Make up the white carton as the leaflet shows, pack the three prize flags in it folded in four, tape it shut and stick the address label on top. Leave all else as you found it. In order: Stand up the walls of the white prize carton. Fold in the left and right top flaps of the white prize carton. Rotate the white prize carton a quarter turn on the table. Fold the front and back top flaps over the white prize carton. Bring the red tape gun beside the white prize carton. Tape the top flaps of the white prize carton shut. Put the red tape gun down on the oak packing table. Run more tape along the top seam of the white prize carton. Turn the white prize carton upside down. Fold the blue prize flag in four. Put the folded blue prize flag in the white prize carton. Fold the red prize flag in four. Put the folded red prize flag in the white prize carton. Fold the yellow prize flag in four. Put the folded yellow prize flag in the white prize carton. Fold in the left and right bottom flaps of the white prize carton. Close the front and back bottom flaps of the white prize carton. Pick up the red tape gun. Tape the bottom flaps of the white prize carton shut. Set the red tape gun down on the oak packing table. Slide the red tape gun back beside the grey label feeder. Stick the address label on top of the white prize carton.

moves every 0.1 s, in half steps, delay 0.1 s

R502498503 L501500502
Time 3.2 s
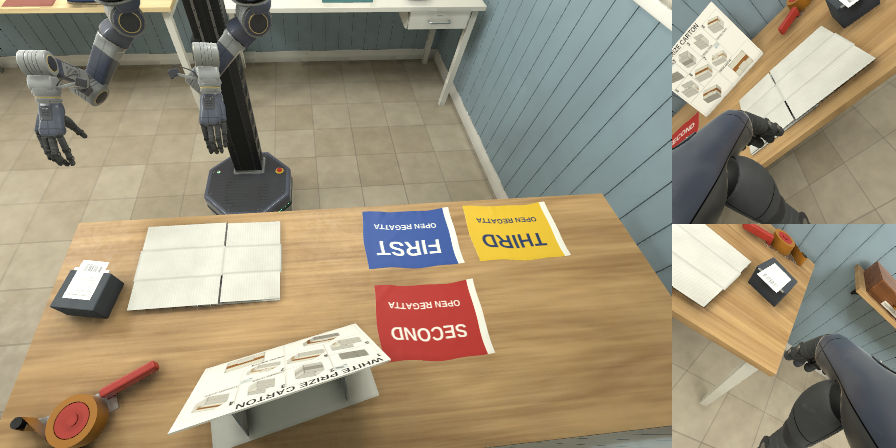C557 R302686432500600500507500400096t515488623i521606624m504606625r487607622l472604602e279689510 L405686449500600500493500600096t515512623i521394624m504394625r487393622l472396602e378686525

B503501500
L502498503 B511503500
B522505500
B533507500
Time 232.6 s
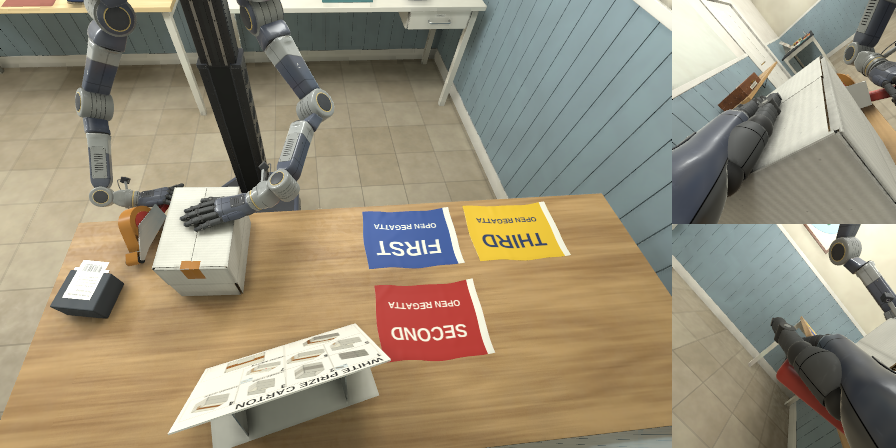C557 R362748423556583499579448533000t565596580i523554587m505553584r488550580l470551578e305677473 L420703378456589487586546523029t551395574i527356597m504347602r482355597l460377585e486664461

R501486502i499498497m500499496r500499497l500499499
R501490502i500498497m500499496r500499497l500499499
Ri500498497r500499497l500499499
R500498503m500499497r500499497l500499499
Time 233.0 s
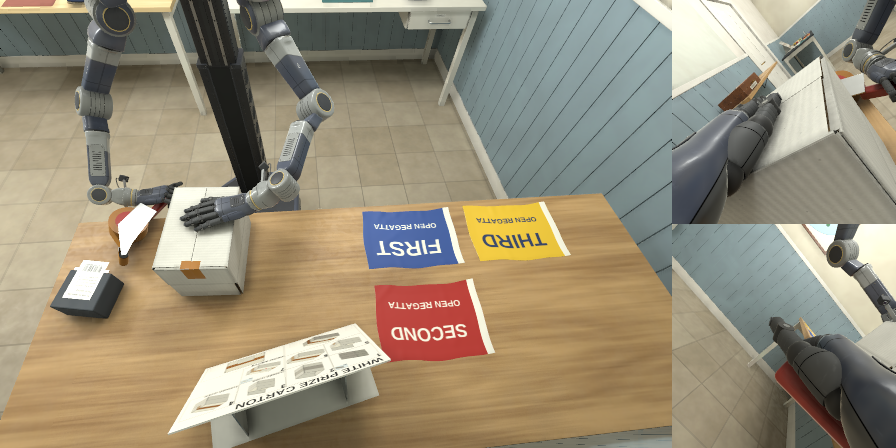C557 R362746423556583499579448533000t567594580i522553586m505551579r488549576l470550576e304676474 L420703378456589487586546523029t551395574i527356597m504347602r482355597l460377585e486664461

Ri500498497m500499497r500499497l500499499
Ri500498497r500499497l501499499
Rm500499497r500499497
Ri500498497l500499499
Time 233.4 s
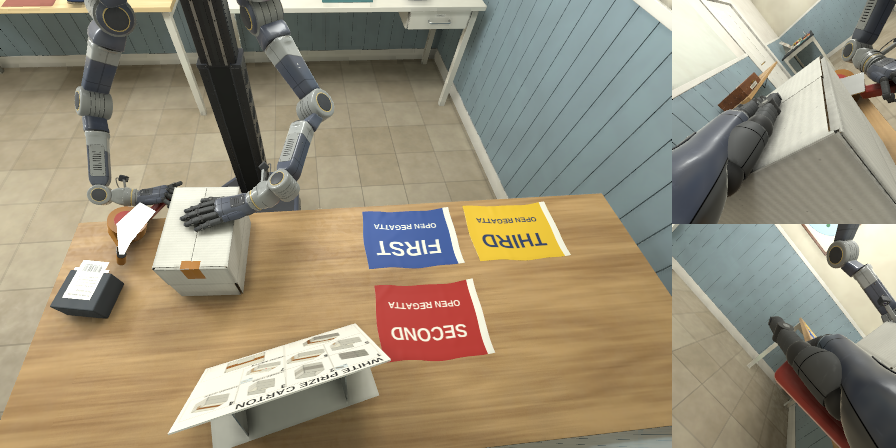C557 R362746423556583499578448533000t568594579i522552585m505551578r488547572l471549575e304676474 L420703378456589487586546523029t551395574i527356597m504347602r482355597l460377585e486664461

Rm500499496r500500497l500499499
Rr500500497l500499499
R498498501i500499498m500500499r500500499
R500494500i500503501m500502506r500501505l500502501
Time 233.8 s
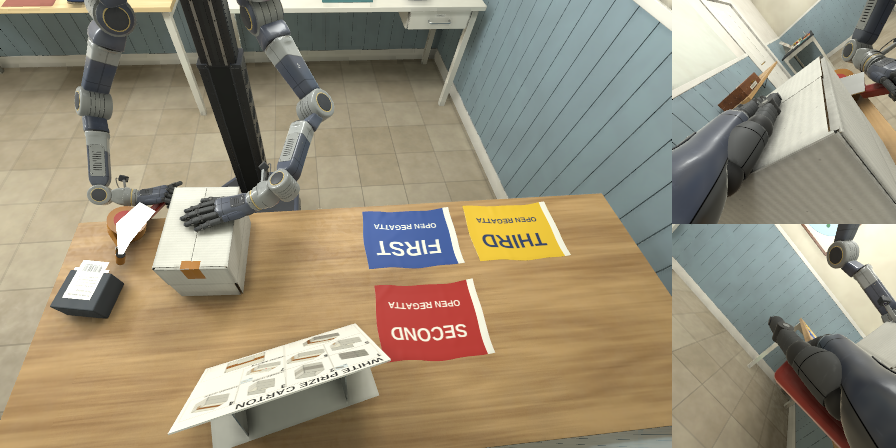C557 R362746423556583499578447533000t568594579i522551584m505550578r488547570l471548574e304676474 L420703378456589487586546523029t551395574i527356597m504347602r482355597l460377585e486664461

R500492500i500510509m500513520r500511523l500505507
R500492503i501527519m500528530r499526533l498519516
R501492502t497501500i500524518l498515513
R504490502t498501500i502523510
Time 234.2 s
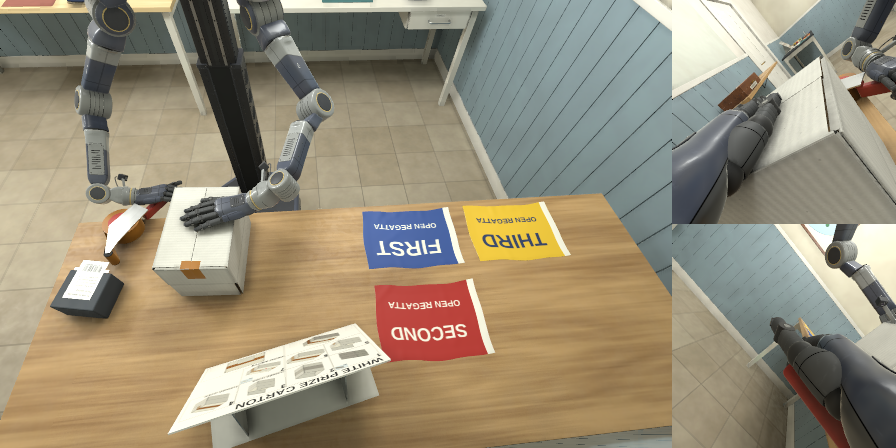C557 R362744423556583499579448533000t565595580i522569601m505569604r488563599l470559587e303676475 L420703378456589487586546523029t551395574i527356597m504347602r482355597l460377585e486664461

R504484502i501508502m500510504r499510504l498506503
R502482503i501501499l499504502
R500480503i500497499e490494503
R500478503e488492504
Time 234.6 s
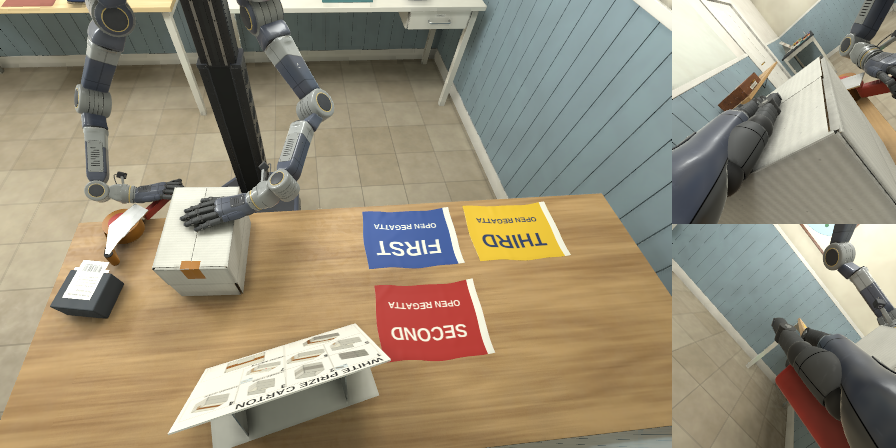C557 R362741423556583499579448533000t564596580i523582605m505583611r486578606l468568591e302676476 L420703378456589487586546523029t551395574i527356597m504347602r482355597l460377585e486664461

R498474501m500501500
R501470502
R501464502
R501458502
